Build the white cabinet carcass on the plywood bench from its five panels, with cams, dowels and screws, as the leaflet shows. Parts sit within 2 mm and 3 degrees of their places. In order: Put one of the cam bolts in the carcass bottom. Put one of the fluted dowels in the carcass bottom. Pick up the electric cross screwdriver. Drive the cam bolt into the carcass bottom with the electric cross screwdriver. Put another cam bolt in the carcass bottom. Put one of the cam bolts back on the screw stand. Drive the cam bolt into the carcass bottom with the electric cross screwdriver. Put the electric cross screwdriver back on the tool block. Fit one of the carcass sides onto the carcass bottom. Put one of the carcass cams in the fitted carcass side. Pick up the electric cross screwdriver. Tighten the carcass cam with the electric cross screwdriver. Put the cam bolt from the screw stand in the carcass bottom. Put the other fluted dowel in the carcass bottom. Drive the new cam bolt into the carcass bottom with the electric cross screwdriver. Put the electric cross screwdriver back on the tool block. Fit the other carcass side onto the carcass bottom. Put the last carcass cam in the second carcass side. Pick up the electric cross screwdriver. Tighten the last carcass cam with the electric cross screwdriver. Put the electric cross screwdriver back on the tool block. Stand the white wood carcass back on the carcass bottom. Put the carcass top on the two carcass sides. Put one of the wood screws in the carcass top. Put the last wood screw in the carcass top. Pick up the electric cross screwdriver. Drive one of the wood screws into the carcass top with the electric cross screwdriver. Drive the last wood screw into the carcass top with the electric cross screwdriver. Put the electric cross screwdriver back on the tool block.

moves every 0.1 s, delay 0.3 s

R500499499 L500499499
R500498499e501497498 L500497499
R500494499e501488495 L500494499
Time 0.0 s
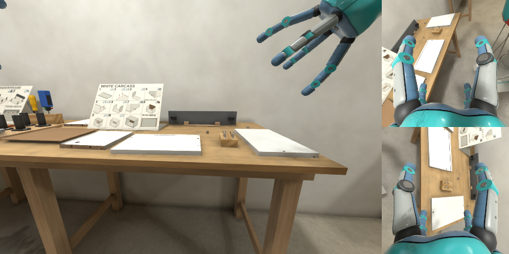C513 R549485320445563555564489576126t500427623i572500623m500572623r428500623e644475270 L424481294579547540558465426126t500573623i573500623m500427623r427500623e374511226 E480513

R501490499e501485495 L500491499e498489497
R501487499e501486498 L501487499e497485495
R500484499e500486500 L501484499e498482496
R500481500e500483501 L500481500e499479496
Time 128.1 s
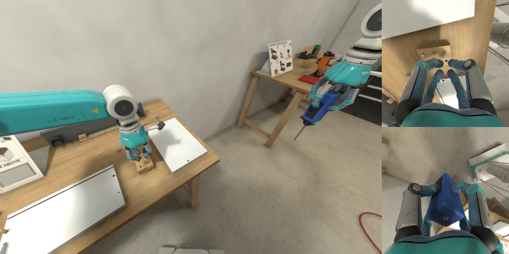C541 R608557339500600500405500468035t500477621i523500621m500525622r476500622e624492269 L457595316500600499593500464018t500516623i515500623m500485623r485500623e405522269 E502542

hold
hold
L500497499
hold
hold
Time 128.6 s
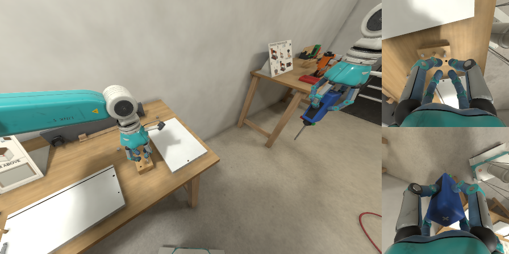C541 R608557339500600500405500468035t500477621i523500621m500525622r476500622e624492269 L457595316500600500593500464020t500517624i517500623m500484623r483500624e405522269 E502542

L500499499
L502503500
Rm501451452 L504508501501499501500
Rm501451452 L505513502
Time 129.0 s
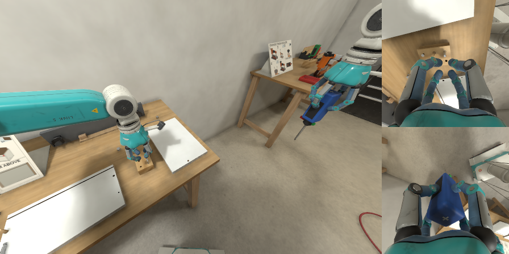C541 R608557339500600500405500468035t500477621i523500621m500525622r476500622e624492269 L458595316500600500593500464020t500517624i517500623m500484623r483500624e405522269 E502542

Rm501451452 L505516501
Rm501451452 L502513500
Rm501451452 L501508499
Rm501451452 L500503499
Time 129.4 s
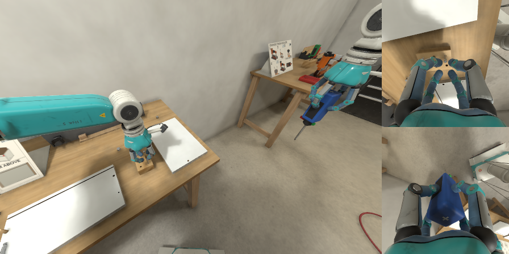C541 R608557339500600500405500468035t500477621i523500621m500525622r476500622e624492269 L459600317499600500594501465020t500517624i517500623m500484623r483500624e408523270 E502542

Ri453500449m501451452
Rm501451452
Rm501451452
Rm501451452 L500499499
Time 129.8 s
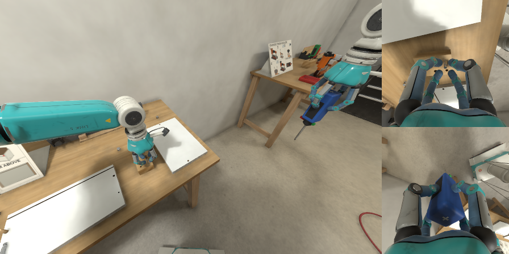C541 R608557339500600500405500468035t500477621i523500621m500525622r476500622e624492269 L460603317499600500594501465020t500517624i517500623m500484623r483500624e411525270 E502542

Rm501451452 L499502499
Rm501451452 L499505499
Rm501451452 L500509499
Rm501451452 L500511499
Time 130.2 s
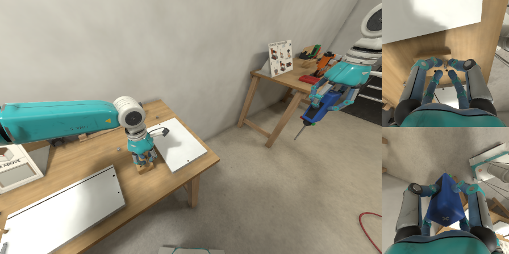C541 R608557339500600500405500468035t500477621i523500621m500525622r476500622e624492269 L460603317500600500594501465020t500517624i517500623m500484623r483500624e411525270 E502542

Rm501451452 L499510499
Rm501451452 L499508499
Rm501451452 L500505499
Rm501451452 L499504499
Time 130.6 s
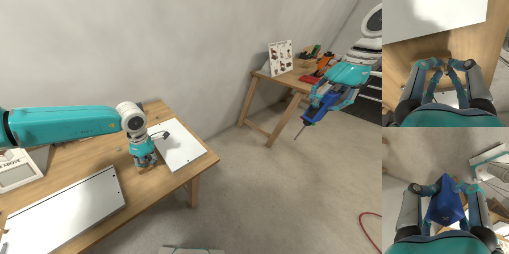C541 R608557339500600500405500468035t500477621i523500621m500525622r476500622e624492269 L460608317500600500594501465020t500517624i517500623m500484623r483500624e413526269 E502542

Rm501451452 L499504499t500501500
Rm501451452 Lr499500500
Rm501451452
Rm501451452
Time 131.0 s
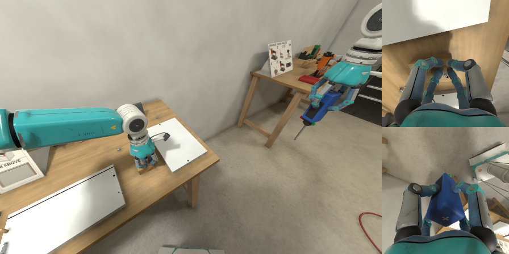C541 R608557339500600501405500468035t500477621i523500621m500525622r476500622e624492269 L460610318500600500593500464019t500516623i517500623m500484623r484500623e414526270 E502542

Rm501451452
Rm501451452 L499501499m500499500
Rm501451452 L499498499
Rm501451452 L499494499t500502501
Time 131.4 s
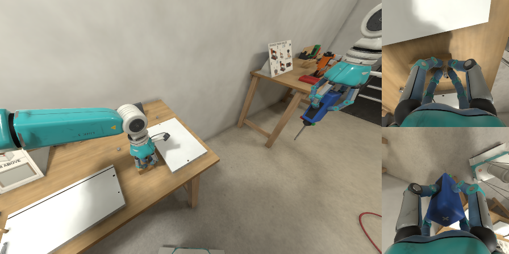C541 R608557339500600500405500468035t500477621i523500621m500525622r476500622e624492269 L460610318500600500593500464019t500516623i516500623m500484623r483500623e414526270 E502542

Rm501451452 L500492499t500501501
Rm501451452 L500493499
Rm501451452 Lt500499500
Rm501451452 L500498499
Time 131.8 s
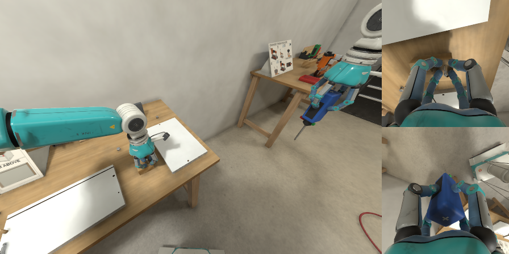C541 R608557339500600500405500468035t500477621i523500621m500525622r476500622e624492269 L460608317500600500593501465021t500517623i517500623m500483623r483500623e413526269 E502542

Rm501451452
Rm501451452 Lt500495500i496500500m500504500r504500500
Rm501451452 Lt500494500i495500500m500505500r505500500
Rm501451452 Lt500494500i495500500
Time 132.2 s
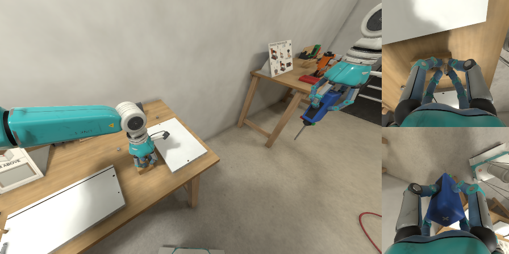C541 R608557339500600500405500468035t500477621i523500621m500525622r476500622e624492269 L460608317500600500594501465020t500517623i517500623m500483623r483500623e413526269 E502542

Rm501451452 Lt500494500i494500500m500505500r505500500
Rm501451452 Lt500494500i494500500m500505500r505500500
Rm501451452 Lt500494500i494500500m500505500r505500500
Rm501451452 Lt500495500i494500500m500505500r505500500
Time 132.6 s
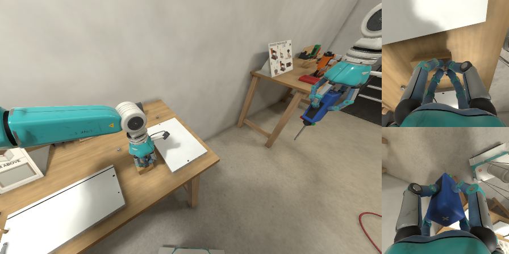C541 R608557339500600500405500468035t500477621i523500621m500525622r476500622e624492269 L460608317500600500594501465010t500511624i513500623m500487623r487500623e413526269 E502542

Rm501451452 Lt500499499i494500499m500501499r506500499
Rm501451452 Lt500495497i494500497m500507497r506500497
Rm501451452 Lt500492495i490500493m500512493r510500494
Rm501451452 Lt500490494i488500491m500514492r512500492
